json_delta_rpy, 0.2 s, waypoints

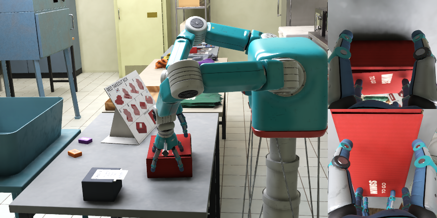R 428 -32 136, 1 0 -100, -78 62 -1, 126, tips 0 -72 123, 73 0 123, 0 72 123, -72 0 123. L 431 126 79, 4 -34 -94, 64 73 -24, 126, tips 0 72 124, 73 0 123, 0 -74 122, -73 0 123. Base. Camera 198 1634 714, 15 -95 -28, -99 -14 -4

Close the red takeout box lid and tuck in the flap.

{"right": {"position": {"x": -0.3, "y": 0.2, "z": 0.2}, "rotation": {"roll": 0.1, "pitch": -0.3, "yaw": 0.1}, "thumb": {"thumb_x": 0.0, "thumb_y": 0.8, "thumb_z": 0.4}, "index": {"index_x": 0.1, "index_y": 0.0, "index_z": 0.0}, "middle": {"middle_x": 0.0, "middle_y": -0.6, "middle_z": 0.4}, "ring": {"ring_x": 0.3, "ring_y": 0.0, "ring_z": 0.5}}, "left": {"position": {"x": -1.0, "y": 0.0, "z": -7.8}, "rotation": {"roll": -0.2, "pitch": 0.1, "yaw": 0.0}, "thumb": {"thumb_x": 0.0, "thumb_y": 0.5, "thumb_z": -0.7}, "index": {"index_x": -0.3, "index_y": 0.0, "index_z": -0.1}, "middle": {"middle_x": 0.0, "middle_y": 1.0, "middle_z": 0.5}, "ring": {"ring_x": -0.1, "ring_y": 0.0, "ring_z": 0.0}}}
